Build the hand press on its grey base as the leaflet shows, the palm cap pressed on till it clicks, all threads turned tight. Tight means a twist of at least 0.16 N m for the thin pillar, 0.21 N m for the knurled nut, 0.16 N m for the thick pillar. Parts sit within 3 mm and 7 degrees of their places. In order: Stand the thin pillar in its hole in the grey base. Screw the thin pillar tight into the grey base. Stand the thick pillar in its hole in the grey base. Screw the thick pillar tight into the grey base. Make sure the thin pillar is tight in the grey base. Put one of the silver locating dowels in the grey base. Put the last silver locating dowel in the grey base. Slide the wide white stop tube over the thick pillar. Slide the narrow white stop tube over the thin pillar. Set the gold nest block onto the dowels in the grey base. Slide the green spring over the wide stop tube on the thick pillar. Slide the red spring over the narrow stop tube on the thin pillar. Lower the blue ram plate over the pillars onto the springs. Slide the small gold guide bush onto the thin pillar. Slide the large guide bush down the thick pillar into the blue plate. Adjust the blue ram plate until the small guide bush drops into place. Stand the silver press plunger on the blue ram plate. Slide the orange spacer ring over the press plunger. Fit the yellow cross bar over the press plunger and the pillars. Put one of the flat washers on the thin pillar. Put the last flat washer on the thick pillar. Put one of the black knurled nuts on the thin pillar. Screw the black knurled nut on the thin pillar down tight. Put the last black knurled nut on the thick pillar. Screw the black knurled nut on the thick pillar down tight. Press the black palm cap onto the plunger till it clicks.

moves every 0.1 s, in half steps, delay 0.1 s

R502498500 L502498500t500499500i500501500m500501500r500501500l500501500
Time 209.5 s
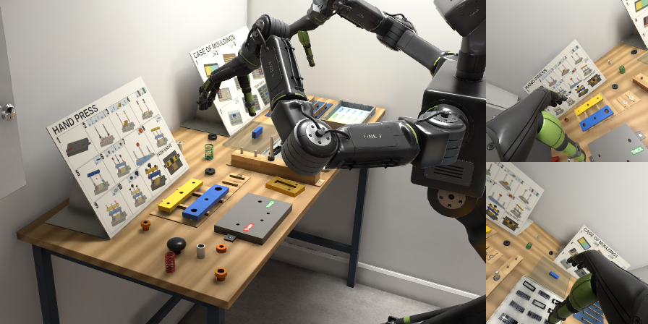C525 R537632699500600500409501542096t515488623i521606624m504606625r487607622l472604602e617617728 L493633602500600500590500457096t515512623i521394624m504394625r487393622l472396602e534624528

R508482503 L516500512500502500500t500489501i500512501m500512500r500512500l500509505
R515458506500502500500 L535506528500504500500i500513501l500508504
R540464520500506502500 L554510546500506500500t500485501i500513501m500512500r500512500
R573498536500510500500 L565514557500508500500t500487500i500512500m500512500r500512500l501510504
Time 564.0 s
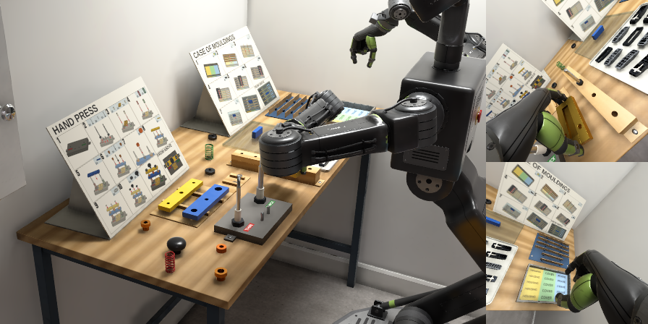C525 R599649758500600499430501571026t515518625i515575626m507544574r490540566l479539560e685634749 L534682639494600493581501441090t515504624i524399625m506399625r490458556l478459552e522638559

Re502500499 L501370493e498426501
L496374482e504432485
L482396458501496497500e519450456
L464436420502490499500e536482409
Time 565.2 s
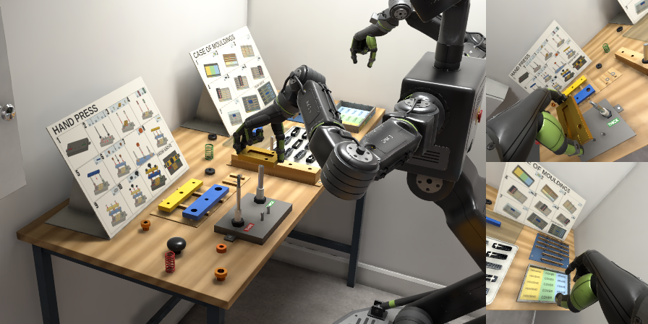C525 R599648757500600499430500571026t515518625i515575626m507544574r490540566l479539560e685634749 L512666595497600493590500456090t515504624i524399625m506399625r490457556l478458551e555631514

L496612497
L500598504
L502572504
L502542504
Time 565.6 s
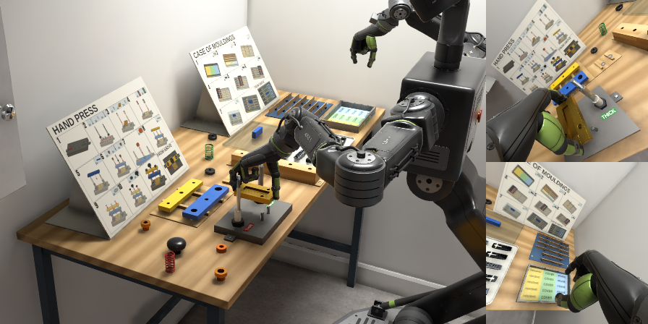C525 R599648757500600499430501572026t515518625i515575626m507544574r490540566l479539560e685634749 L512688595497600492590500456090t515504624i524399625m506399625r490457556l478458551e556634513

L501518502
L501506502
hold
hold
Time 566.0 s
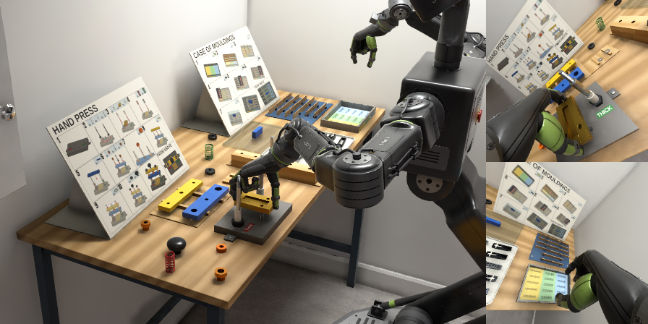C525 R599648757500600499430501571026t515518625i515575626m507544574r490540566l479539560e685634749 L512691595496600493590500456090t515504624i524399625m506399625r490457556l478458551e556634514

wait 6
L501496502
hold
hold
hold
L501496502
L504496503497498499500
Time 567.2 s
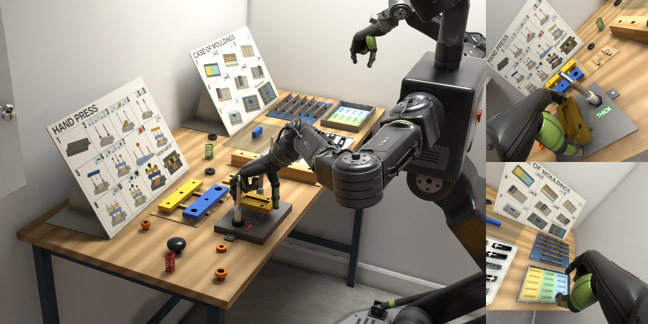C525 R599648757500600499430501571026t515518625i515575626m507544574r490540566l479539560e685634749 L512691595496600493590500456090t515504624i524399625m506399625r490457556l478458551e556634514

L504498503496498497500
L502502504
L501506502
L502508499
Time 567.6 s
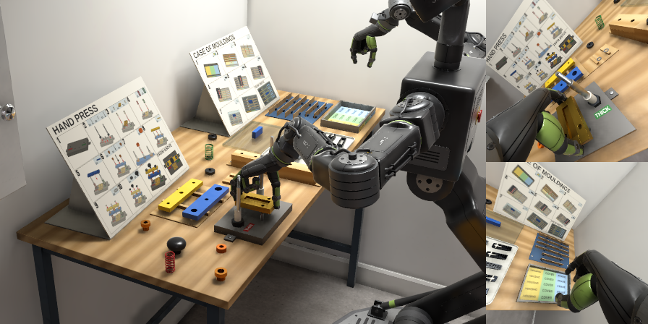C525 R599648757500600499430501571026t515518625i515575626m507544574r490540566l479539560e685634749 L513692596498600491590498457090t515504624i524399625m506399625r490457556l478458551e554635515

L502508499
L500496500
L500494500
hold
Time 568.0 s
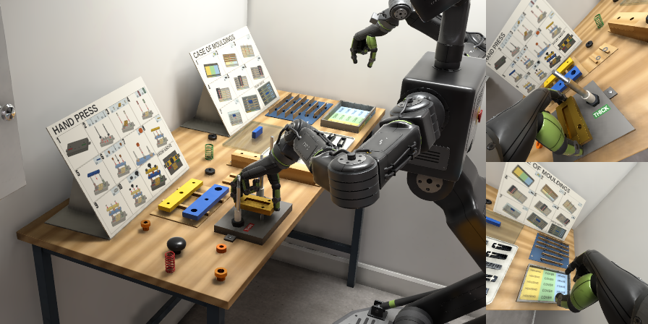C525 R599648757500600499430500571026t515518625i515575626m507544574r490540566l479539560e685634749 L513693596498600491590498457090t514504624i524400625m506399625r490457556l478458551e554635515

hold
Lt504456497i498524502m500522500
hold
hold
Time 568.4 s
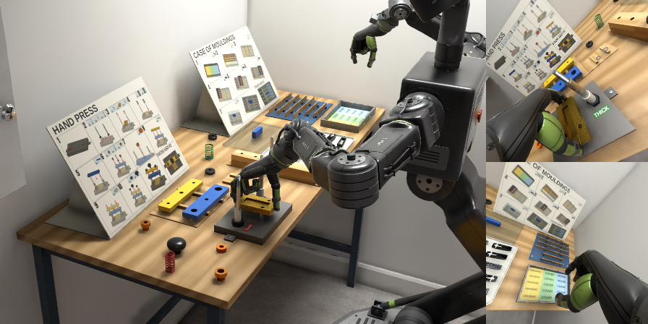C525 R599648757500600499430501571026t515518625i515575626m507544574r490540566l479539560e685634749 L513693596498600491590498457090t515504624i524399625m506399625r490457556l478458551e554635515

hold
hold
L500494500
L500490500
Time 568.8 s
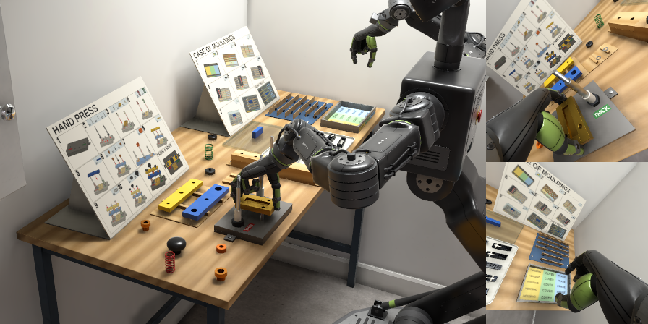C525 R599648757500600499430501571026t515518625i515575626m507544574r490540566l479539560e685634749 L513693596498600491590498457090t516504624i524399625m506399626r490457556l478458551e554635515

L499490498503500501500
L498494496
L498496496503500501500
L499498498t501456497
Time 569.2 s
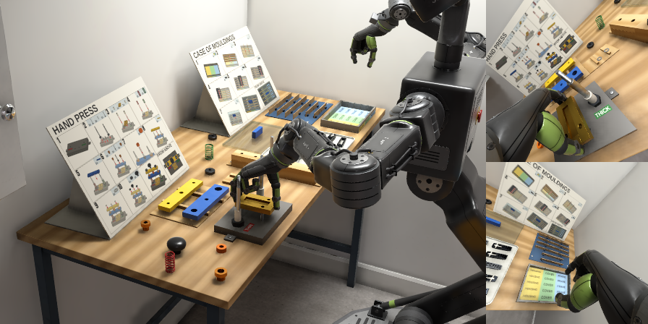C525 R599648757500600499430501571026t515518625i515575626m507544574r490540566l479539560e685634749 L512692595497600493590499457090t516504624i524399625m506400626r490457556l478458551e555634514

hold
L499496503
L500496504
L502496504
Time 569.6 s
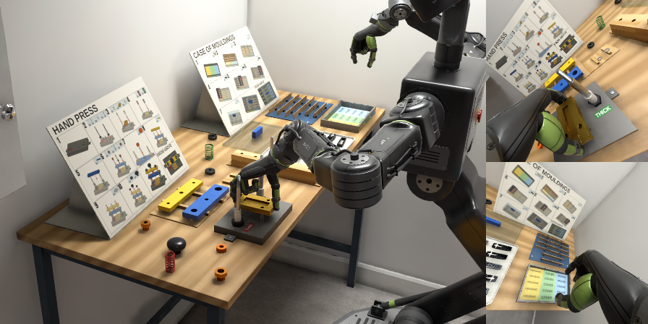C525 R599648757500600499430501571026t515518625i515575626m507544574r490540566l479539560e685634749 L512692596497600493590499457090t516504624i524399625m506400626r490457556l478458551e555635514

L504496500
L504496498
L503496496t500456497
L499496498
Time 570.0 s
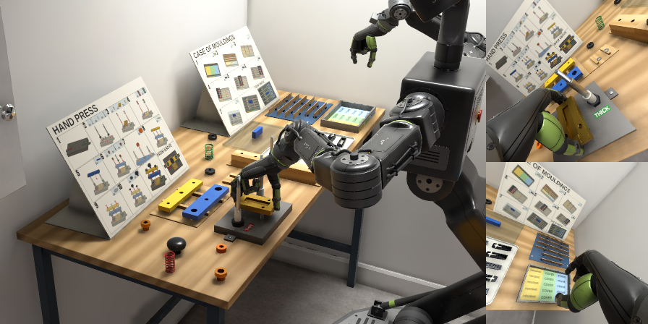C525 R599648757500600499430501571026t515518625i515575626m507544574r490540566l479539560e685634749 L513692595497600493590500457090t516504624i524399625m506399626r490457556l478458551e555634514

L497496499
L496496502
hold
L500496504
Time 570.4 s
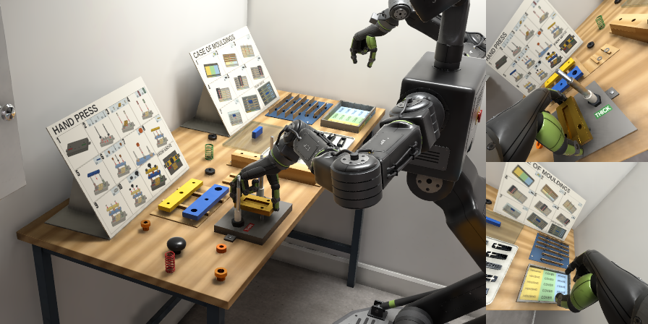C525 R599648757500600499430501571026t515518625i515575626m507544574r490540566l479539560e685634749 L512693595497600493590499457090t515504624i524400625m507399626r490457556l478458551e555635514

L504496503
L504496500
hold
L501498497
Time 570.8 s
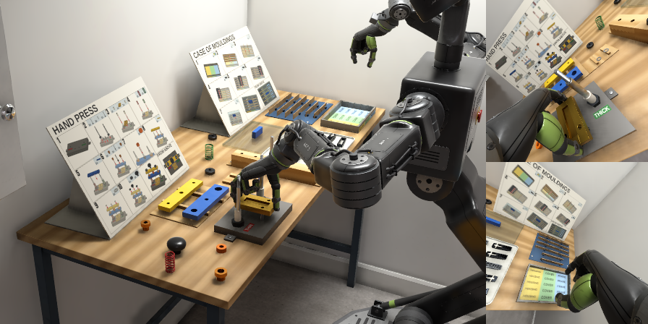C525 R599648757500600499430501571026t515518625i515575626m507544574r490540566l479539560e685634749 L513693596497600493590499457090t514504624i524400625m507399626r490457556l478458551e555635514

L498498496
hold
L498494501
L497496504
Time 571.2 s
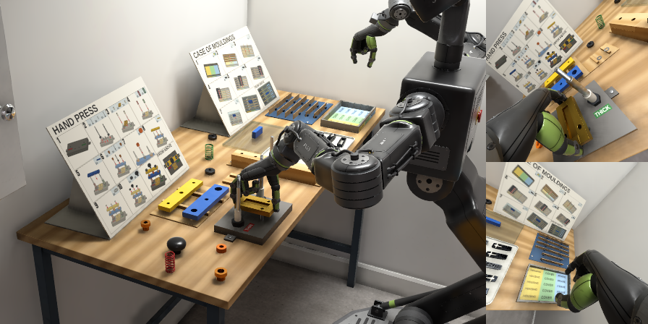C525 R599648757500600499430501571026t515518625i515575626m507544574r490540566l479539560e685634749 L512693595497600493590499457090t514504624i524400625m507399626r490457556l478458551e555635514

L500496504
L504498503
L503500501
L502506499t503456497i499524502
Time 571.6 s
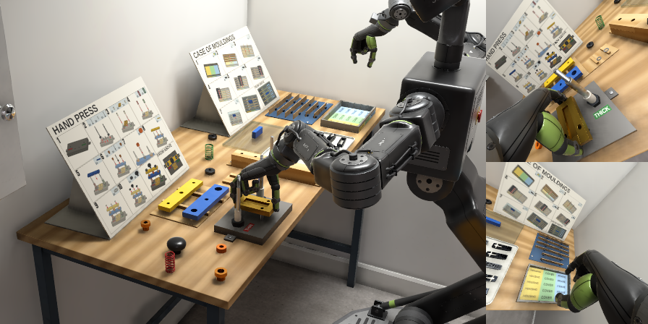C525 R599648757500600499430501571026t515518625i515575626m507544574r490540566l479539560e685634749 L512693596497600493590499457090t514504624i524400625m507399626r490457556l478458551e555635514

L500508500
L500508500
L500506500
L502506499
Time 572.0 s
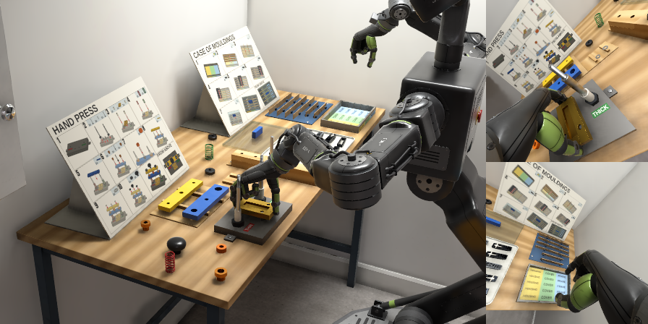C525 R599648757500600499430501571026t515518625i515575626m507544574r490540566l479539560e685634749 L512696596497600493590499457090t514505624i524400625m507399626r490457556l478458551e555635514

L500506500t504456497m499522499
L500508500
L500506500
L500502500
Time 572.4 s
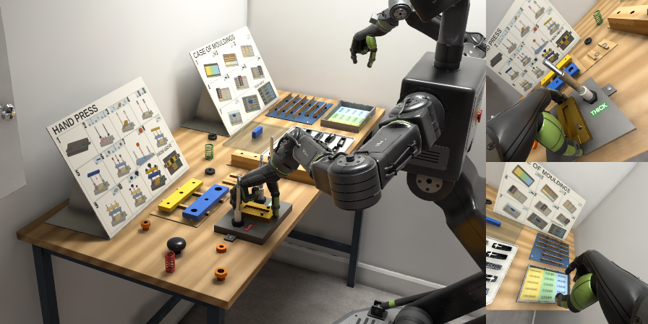C525 R599648757500600499430501571026t515518625i515575626m507544574r490540566l479539560e685634749 L512698596497600493590500457090t515505624i524400625m506400626r490457556l478458551e555636515

hold
hold
L500496500500500500500
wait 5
L500496500
hold
L500498500t502468500i499517502m499515500
Lt501491501i500505501m500504500
Lt500501500i500499500m500499500
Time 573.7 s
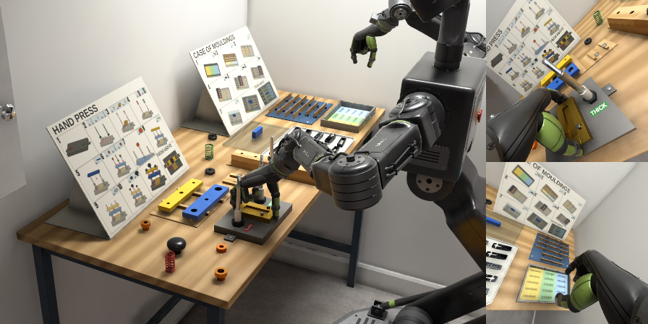C525 R599648757500600499430501571026t515518625i515575626m507544574r490540566l479539560e685634749 L512698596496600493590500457091t515505624i524399625m506399626r490457556l478458551e555636514

Lt500503500i500497500m500497500
Lt500506499i500496499m500496500
Lt500506499i500496499m500496500r500501502l500500503
Lt500504499r500502506l500501504
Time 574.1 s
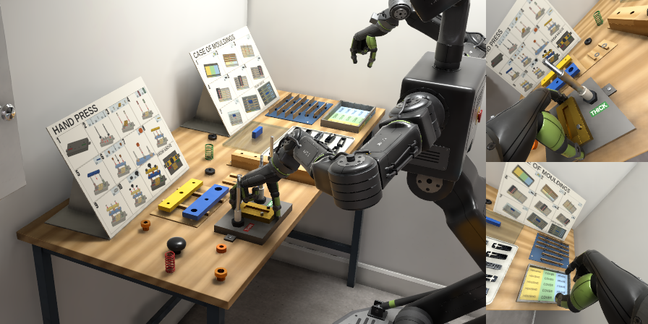C525 R599648757500600499430500571026t515518625i515575626m507544574r490540566l479539560e685634749 L512698596497600493590500457096t515511623i524395624m506395625r490457556l478458551e555636514

Lt500501500i499499500r500502504l501503506
Lr500502506l501501503
Lr500501505
L500500500r500501505l500500502
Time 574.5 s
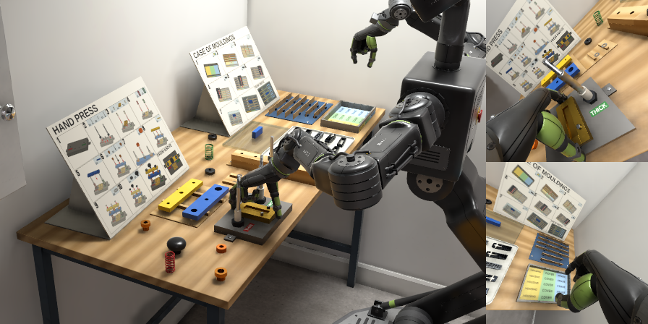C525 R599648757500600499430501571026t515518625i515575626m507544574r490540566l479539560e685634749 L512698596497600493590500457096t515512623i524394624m507394625r490460563l478460556e555636514

Lr500500502
L500498500r500500501
L500492500l501500501
L500480500499500498500
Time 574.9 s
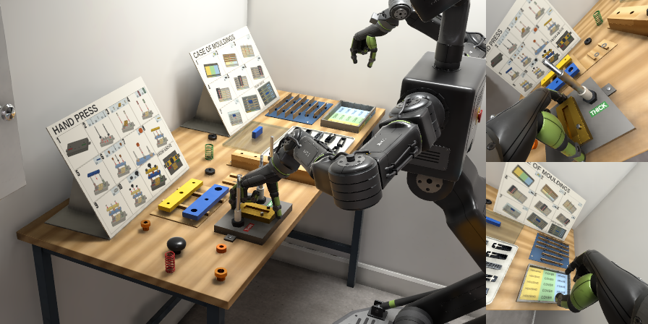C525 R599648757500600499430501571026t515518625i515575626m507544574r490540566l479539560e685634749 L513698596497600493590500457096t515512623i523394624m507394625r490460566l478460558e555636514

L500464500
L500448500l500501501
L500424500
L500406500
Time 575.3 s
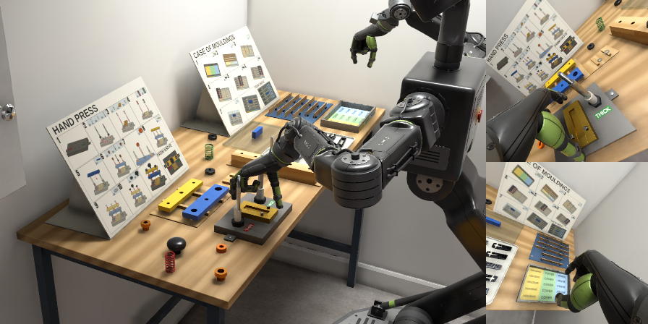C525 R599648757500600499430501571026t515518625i515575626m507544574r490540566l479539560e685634749 L512686596497600493590499457096t515512623i523394624m507394625r490460566l479461559e556634514

L500396500
L500398500
L501412502502502499500
L501434502
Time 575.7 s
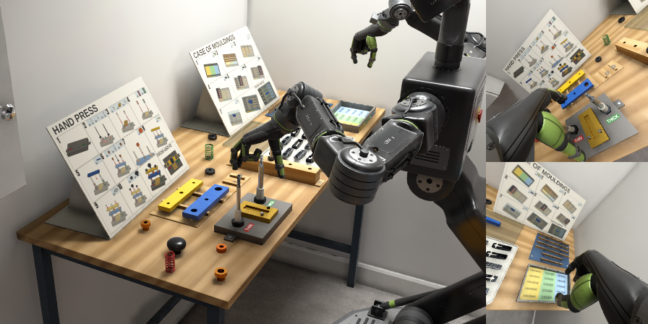C525 R599648757500600499430500571026t515518625i515575626m507544574r490540566l479539560e685634749 L512666596497600493590500457096t515512623i523394624m507394625r490460566l478461559e554631515

L498464501
L497488499
hold
hold
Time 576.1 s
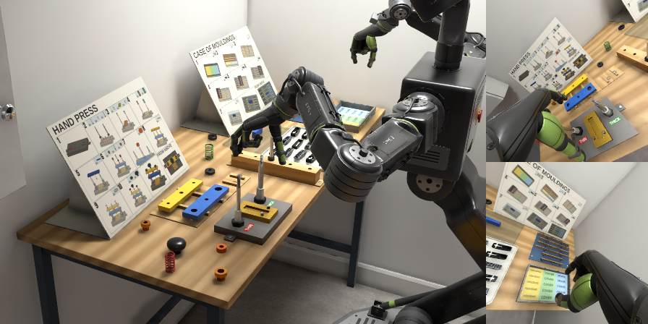C525 R599648757500600499430501571026t515518625i515575626m507544574r490540566l479539560e685634749 L512661596497600493590500457096t515512623i523394624m507394625r490460566l478461559e553631515

L500500500
hold
hold
L498500501
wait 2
L497498504500498500500t500499500i500503501m500501500
L490494525502490499500t500488501i500515501m500512499
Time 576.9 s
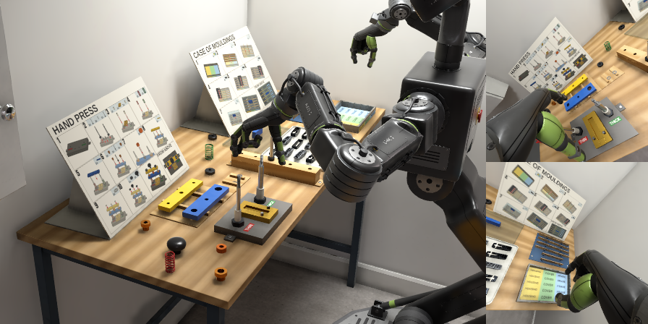C525 R599648757500600499430500571026t515518625i515575626m507544574r490540566l479539560e685634749 L512661596497600493590500457096t515512623i523394624m507394625r490460566l478461559e552631516

L479488552505482497500t500487501m500512500
L467490583512472497500t500487501i500512500m500512500e412502580
L458496602513464496500i500511500m500513501e405500601
L456498612514460498500i500512500m500512500
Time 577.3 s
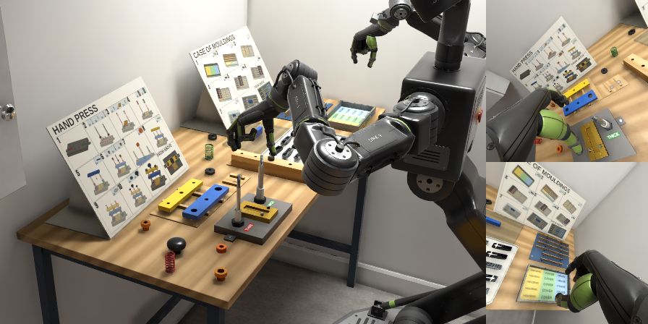C525 R599648757500600499430500571026t515518625i515575626m507544574r490540566l479539560e685634749 L507660609500600499596500472075t515499624i523410625m506407625r490460566l478461559e536632532

L456500612515460499500i500511500m500512500
L456498612516460501500t500498499i500505500m500511500
L458500611516460501500t500491500i500505500m500505500
L460500610516460501500t500489500i500504500m500505500
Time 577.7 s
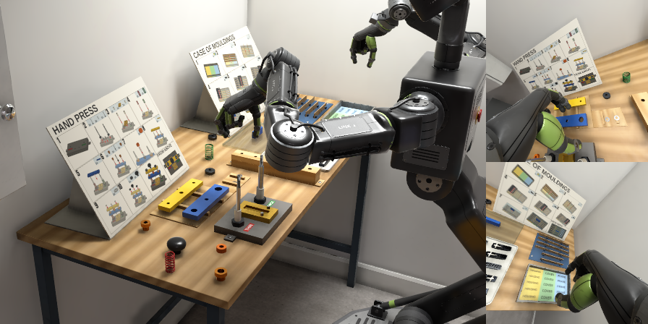C525 R599649758500600499430501572026t515518625i515575626m507544574r490540566l479539560e685634749 L497660634500599510600500501058t515495625i523422626m506422626r490460566l478461559e522633559

L460498610517460503500t500491500e477498618
L460498610516460506500t500496500i500501500m500501500e487492621
L459498609517460507500t501492499i500505499m500506499r500500499l500500499
L459500609515460508500t500496500i501500500m500501500r500500501l501500500
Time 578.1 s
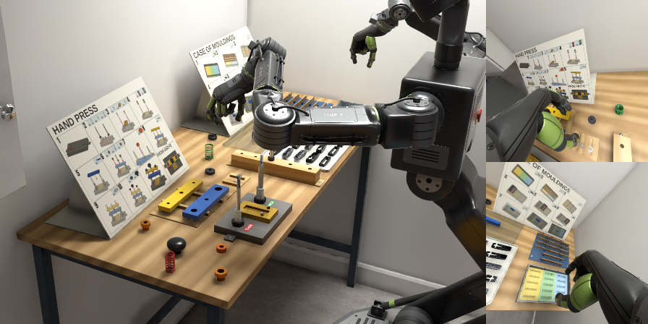C525 R599649758500600499430501572026t515518625i515575626m507544574r490540566l479539560e685634749 L488660659494598521595500531045t515485625i523425625m506425626r490460566l478461559e519632585

L460508606515462508500t501489498i500505499m500505498r500500499
L469538588513468509500t500499500i500498500m500497500r500500501
L477574562510476506500t500501500
L483602530506488504500m500497501e515548535
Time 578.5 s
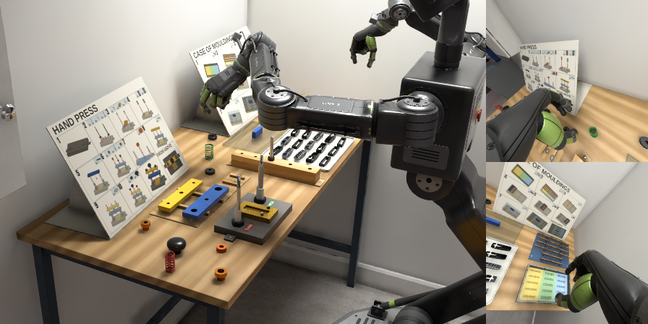C525 R599649758500600499430501572026t515518625i515575626m507544574r490540566l479539560e685634749 L481666681483595527584500554035t516478624i524428625m506428625r490460566l479461559e524636608

L492612506e507554505
L497594495501500502500e505548496
L501566493e505536496
L500536496e504520498
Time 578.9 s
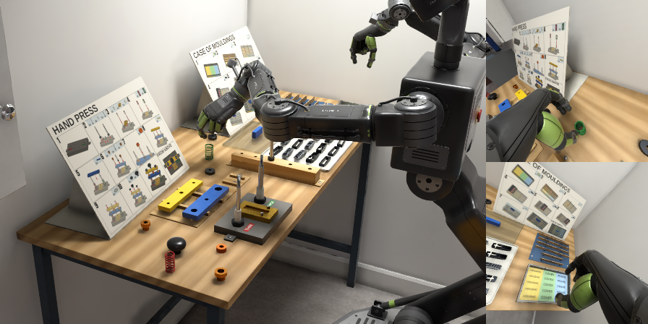C525 R599649757500600499430501571026t515518625i515575626m507544574r490540566l479539560e685634749 L479687683481594527582500557040t515481624i524426625m506426625r490460566l479461559e525645609

L501516497e502508499
hold
hold
hold
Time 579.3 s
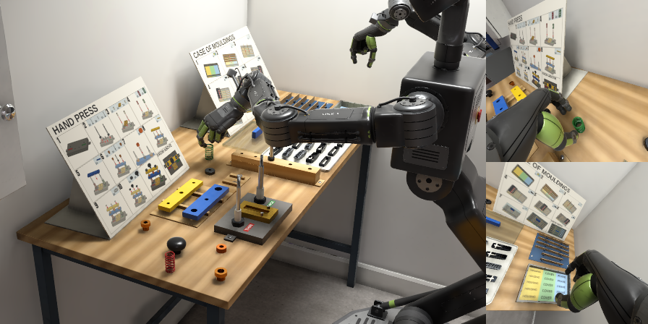C525 R599649758500600499430501571026t515518625i515575626m507544574r490540566l479539560e685634749 L479690683481594528582500557040t515481624i524426625m506426625r490460566l479461559e525646608

hold
hold
hold
L502496495
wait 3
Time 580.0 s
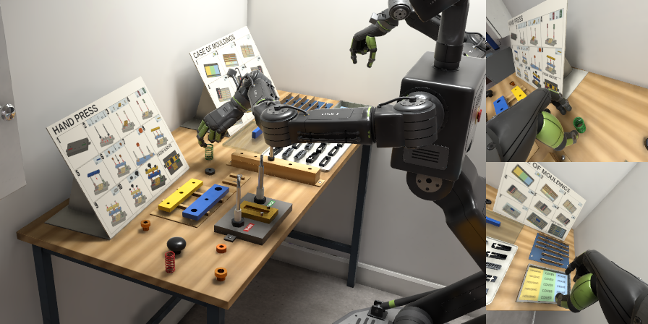C525 R599649758500600499430501571026t515518625i515575626m507544574r490540566l479539560e685634749 L479690682481594528582500557040t515481624i524426625m506426625r490460566l479461559e525646608

L500506504
L498514510
L497522512
L494526512503500501500
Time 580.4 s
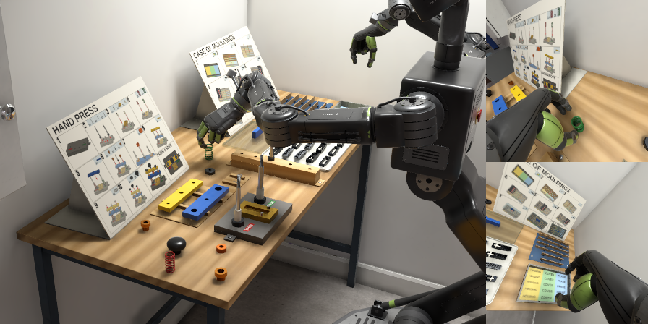C525 R599649758500600499430501571026t515518625i515575626m507544574r490540566l479539560e685634749 L479692684481594527582500557040t515481624i524426625m506426625r490460566l479461559e526648610

L496532506
L500532500
L501526497
L501520497
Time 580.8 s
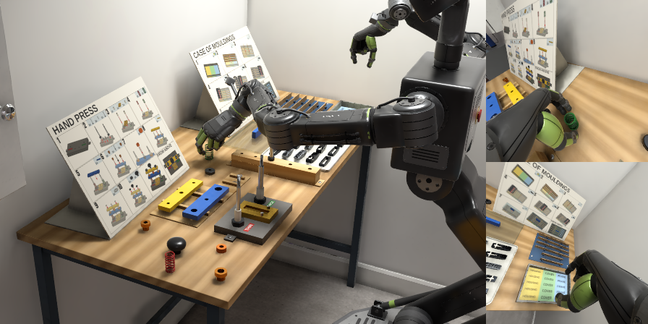C525 R599649758500600499430501572026t515518625i515575626m507544574r490540566l479539560e685634749 L478699686481594528582500557040t515481624i524426625m506426625r490460566l479461559e527651612

L501510497
L501502497
hold
hold
Lt500494500i500504500m500505500
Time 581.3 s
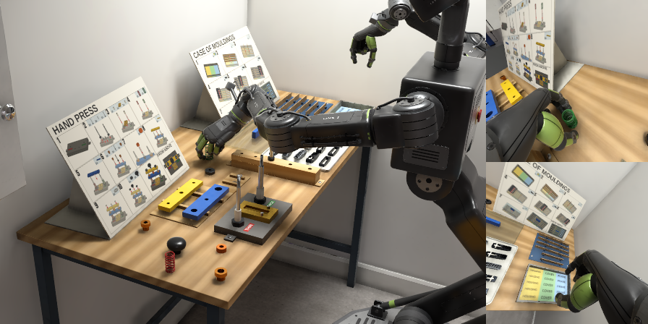C525 R599649758500600499430501571026t515518625i515575626m507544574r490540566l479539560e685634749 L478702686481594529582500557040t515481624i524426625m506426625r490460566l479461559e528652612

hold
Lm500505500
Lt500496500i500504500m500505500
Lt500496500m500505500
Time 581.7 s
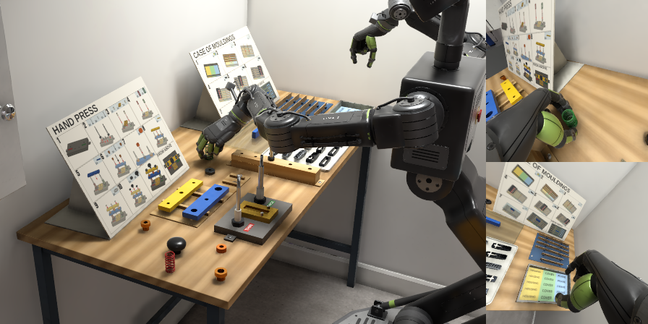C525 R599649758500600499430501571026t515518625i515575626m507544574r490540566l479539560e685634749 L478702686481594529582500557028t515475624i523430625m506432625r490460566l479461559e528652612

Lt500496500i500504500m500505500
Lt500496500i500504500m500505500
Lt500496500i500504500m500505500
Lt500501500i500501500m500501500
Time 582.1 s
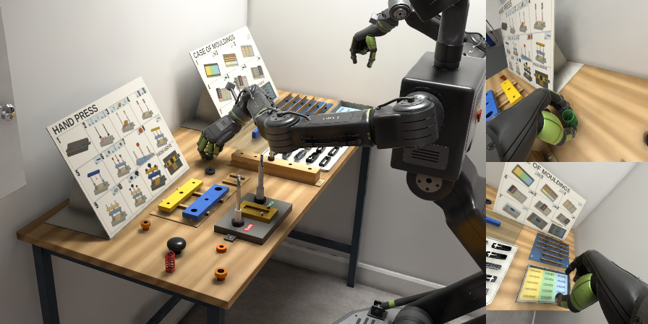C525 R599649758500600499430501571026t515518625i515575626m507544574r490540566l479539560e685634749 L478702686481594529582500557020t515472625i524435625m506437626r490460566l479461559e528652612

Lt500496499m500501499r500500499
Lt500491497i500502499m500503498r500500497l500500498
Lt501489497i499503499m500504498l500500497
Lt501490497i499505499m500505498r500500497
Lr500500497l501499497
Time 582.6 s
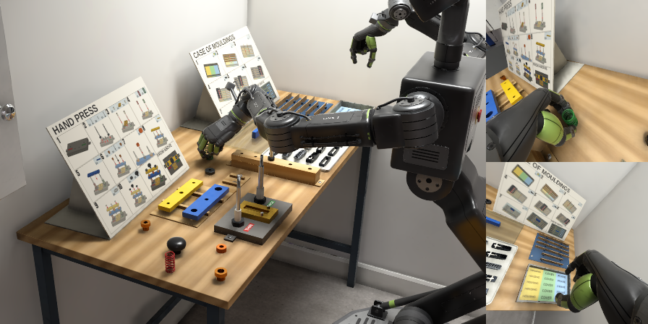C525 R599649758500600499430501571026t515518625i515575626m507544574r490540566l479539560e685634749 L478702686481594529582500557019t515470624i524434625m507437625r490460564l479461557e528652612

Lr500500497
Lr500500497l501499498
Lr500500497l500500498
L502492499
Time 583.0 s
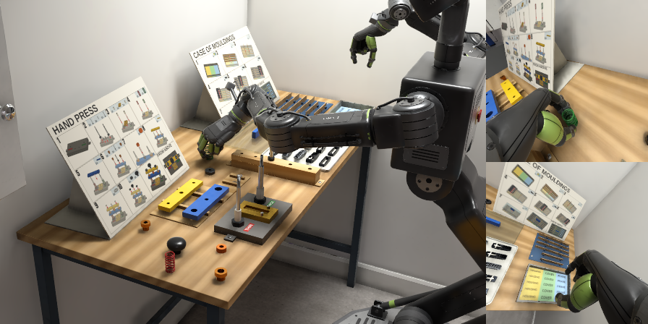C525 R599649758500600499430501571026t515518625i515575626m507544574r490540566l479539560e685634749 L478702686481594529582500557019t515470624i523434625m507437625r490460560l479460554e528652612

L502482499r500499497l500500498
L501468497
L503456492
L510450475500508500500r499499499l500499499e481476465
